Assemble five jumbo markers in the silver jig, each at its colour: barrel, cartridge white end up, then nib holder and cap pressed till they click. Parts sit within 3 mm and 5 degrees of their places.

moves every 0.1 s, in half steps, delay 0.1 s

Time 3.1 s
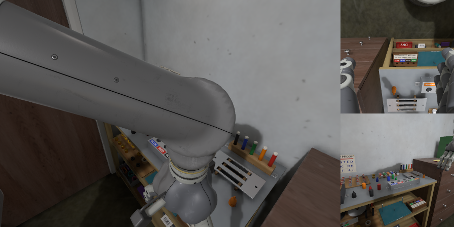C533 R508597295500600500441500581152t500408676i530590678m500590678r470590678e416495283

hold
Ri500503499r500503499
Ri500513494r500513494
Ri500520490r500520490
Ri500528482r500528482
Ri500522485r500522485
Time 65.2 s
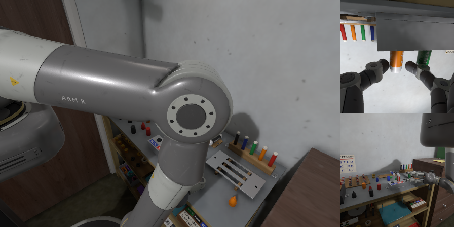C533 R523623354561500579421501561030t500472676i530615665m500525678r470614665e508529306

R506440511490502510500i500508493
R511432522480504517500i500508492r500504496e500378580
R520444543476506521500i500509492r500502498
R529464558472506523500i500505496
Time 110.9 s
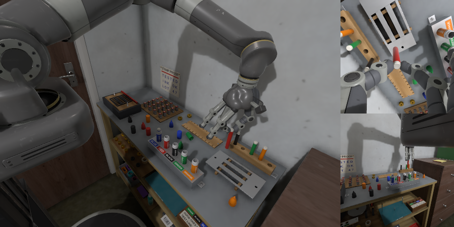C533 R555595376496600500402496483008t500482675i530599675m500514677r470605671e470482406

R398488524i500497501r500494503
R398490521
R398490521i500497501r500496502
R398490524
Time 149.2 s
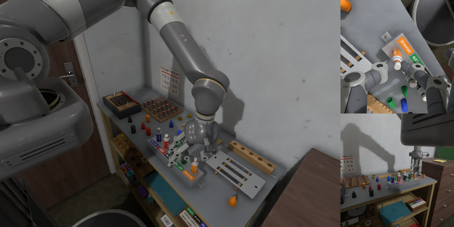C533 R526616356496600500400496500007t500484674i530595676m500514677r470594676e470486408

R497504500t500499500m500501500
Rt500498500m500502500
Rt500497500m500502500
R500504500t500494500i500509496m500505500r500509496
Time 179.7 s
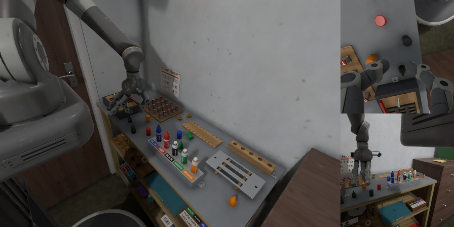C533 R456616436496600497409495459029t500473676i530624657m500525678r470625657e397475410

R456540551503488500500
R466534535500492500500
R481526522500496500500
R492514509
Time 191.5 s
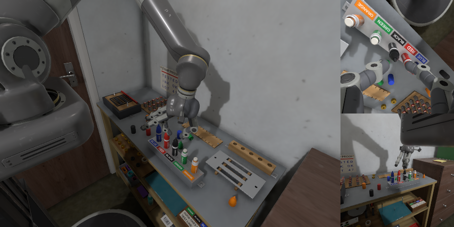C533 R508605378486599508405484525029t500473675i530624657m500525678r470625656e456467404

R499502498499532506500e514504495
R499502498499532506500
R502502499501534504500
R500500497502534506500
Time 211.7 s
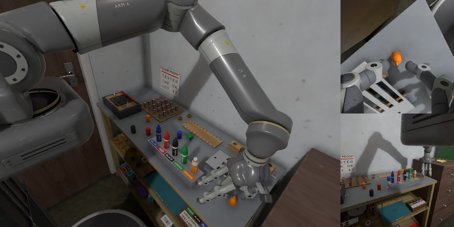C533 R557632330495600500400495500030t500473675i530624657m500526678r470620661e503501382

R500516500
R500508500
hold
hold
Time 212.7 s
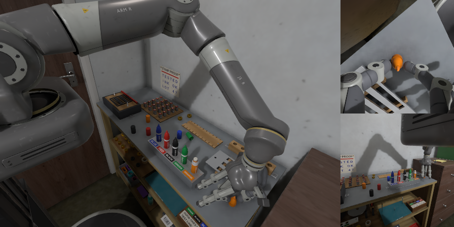C533 R557635330495600500400495500020t500478675i530624657m500520678r470620661e504504382

Rt500504500m500496500
Rt500499500m500500501
Rt500503499i500498502m500493498r500503497
Rt500507497i500493506m500487495r500499501
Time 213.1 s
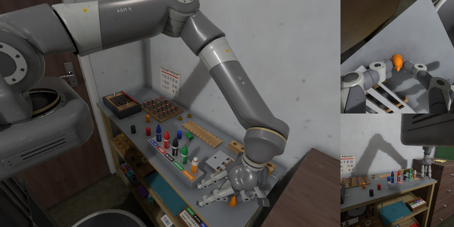C533 R557635330495600500400495500017t500479676i530624657m500519678r470620661e504503382

R498498501t500511496m500483493r500495504
R498486501i500493506m500485494r500493505
R497472502t500512496i500492506m500485494r500493506
R486454511t500511496i500492506r500492505
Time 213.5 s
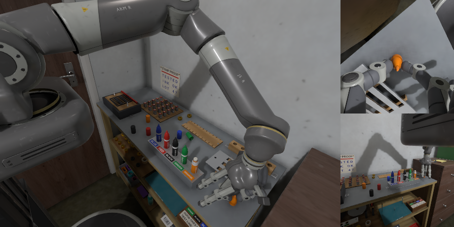C533 R557633330495600500400495500014t500480675i530617663m500517677r470614666e504502382

R472442523i500492506r500492505
R460438533i500492505m500484494r500496502
R451438542
R446440545i500498501r500506496
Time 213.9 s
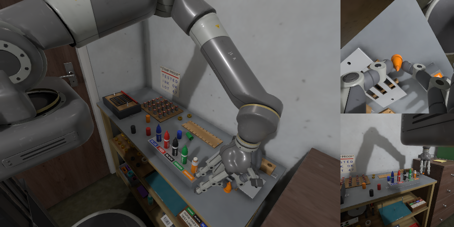C533 R549619337496600500400496500014t500480675i530606671m500517677r470602674e494488389

R443444548i500497502e434450539
R441450552i500496502
R440454553
R443462548
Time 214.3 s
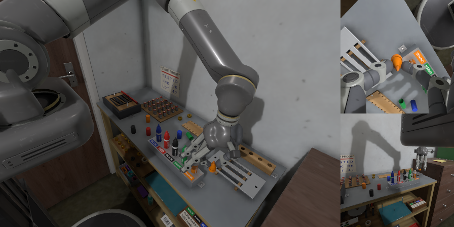C533 R535607349496600500400496500014t500480675i530602673m500517677r470603674e478476397

R448474541i500497501
R462492533
R477506522i500496502
R489508508i500496502
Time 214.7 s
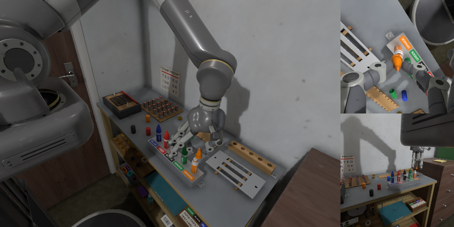C533 R526604356496600500400496500014t500480675i530599675m500517677r470603673e469471400

R498502501
hold
hold
R500508500t500514495i500501499m500479491r500506496
R498516501t500524489i500503498m500465481r500507495
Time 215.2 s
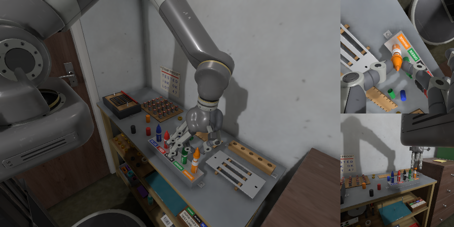C533 R526605356495600500400495500014t500480675i530596676m500517677r470603673e469472400

R500520500t500531484i500502499m500456472
R500522500i500500499m500455472r500505497
R500520500t500528486i500499501m500458475
R499518498t500525488m500463479r500505497
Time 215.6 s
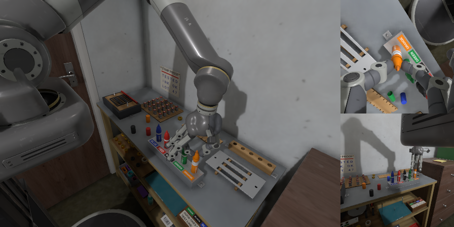C533 R526610356495600500400495500004t500485674i530597675m500512676r470605672e471474401

R500520500i500502500m500467481r500504497
R500524500
R500524500
R500524500i500501499m500465480
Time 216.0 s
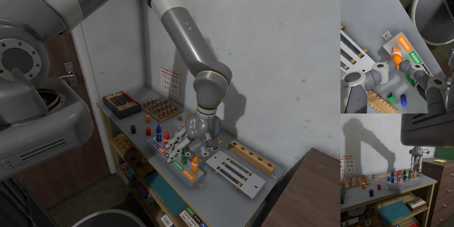C533 R526611356495600500400495500004t500486673i530598675m500513676r470606671e472476401

R500528500
R498530501t500522489m500463479
R498532501t500523489i500499500m500462478
R497534500
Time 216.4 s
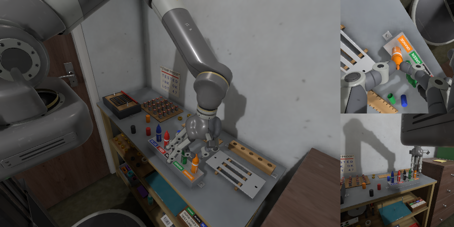C533 R526612356495600500400495500004t500487672i530599674m500514675r470606672e473476401

hold
hold
Rt500523489i500499501m500460478r500504498
hold
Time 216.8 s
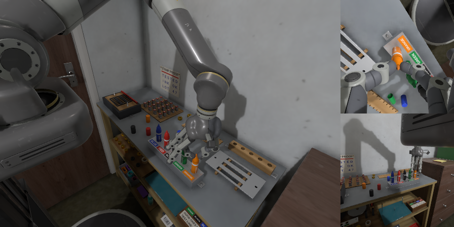C533 R526612356495600500400495500004t500487672i530598675m500514675r470606672e473476401

R498524501t500512495m500478491r500501499e504520509
R498510501t500501500i500500499m500499500r500498501
R497504500t500498500m500501500r500495503
R497504500t500497500i500501499m500503500r500495503
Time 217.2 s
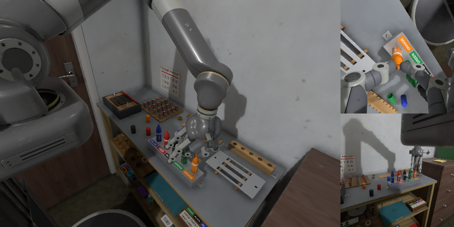C533 R526611356495600500400495500005t500486673i530596675m500515675r470607671e472476401

Rt500496500m500504501
Rt500492501i500508496m500507501r500505497
Rt500488502i500514492m500510502r500514490
Rt500488503i500516490m500509502r500517488
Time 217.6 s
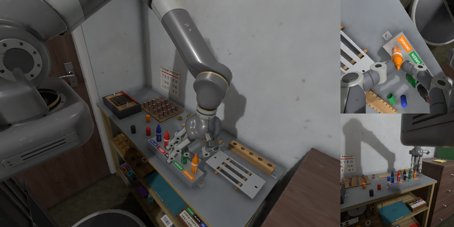C533 R526612356495600500400495500013t500482673i530599674m500519676r470604673e472476402

Rt500493502i500514491m500505501r500515489
Ri500511493m500501501r500510492
R500490500i500508495m500500501
R500472500500502500500i500507494r500503497
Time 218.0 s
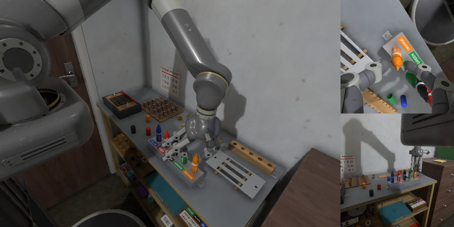C533 R526612356495600500400495500031t500472675i530618662m500526678r470622660e471476401

R497452510500506500500i500505496
R495436526500514500500
R491440552500520500500r500504497
R485462576498522501500
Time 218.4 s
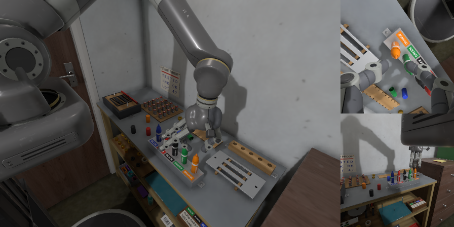C533 R525600360496600501400496508031t500472675i530625657m500526678r470621660e462467401

R484486592498524501500r500503497
R485506596500526500500e452510526
R483522593501526502500e462520529
R483532590501528502500
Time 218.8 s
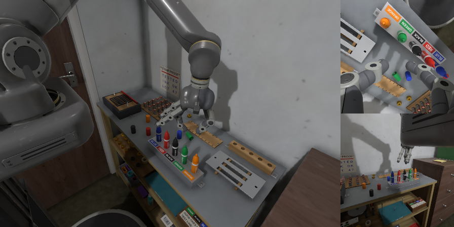C533 R522598381496600501404496527031t500472675i530625657m500526678r470625657e451468407

R483538588500528500500
R484544585502526499500
R484552582502526499500
R488560577503526500500
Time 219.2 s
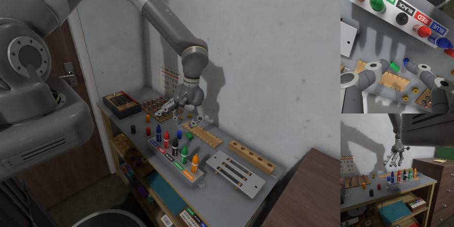C533 R518607400496600502412496547031t500472675i530625657m500526678r470625657e446475412

R489564566503524500500
R490566550500520500500
R494558532500514500500
R498544517502510499500
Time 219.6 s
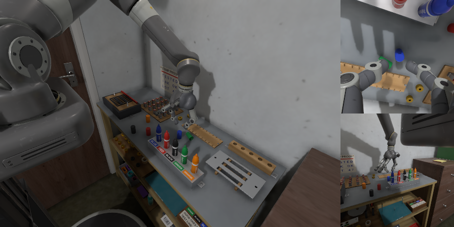C533 R515622414496600502421496562031t500472675i530625657m500526678r470625657e447486417

R499526506502506499500
R500510500
R500502500
hold
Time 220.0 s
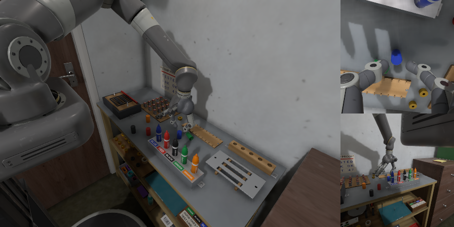C533 R515626415496600502424496565031t500472675i530625657m500526678r470625657e447488418

hold
R500512500
R500524497e505522506
R500530497
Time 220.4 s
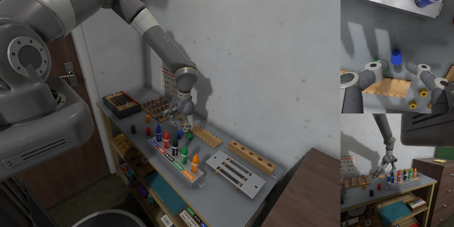C533 R515628415496600503424495565031t500472675i530625657m500526678r470625657e448490418

R500528500
R500522500
R499516498
R500508500
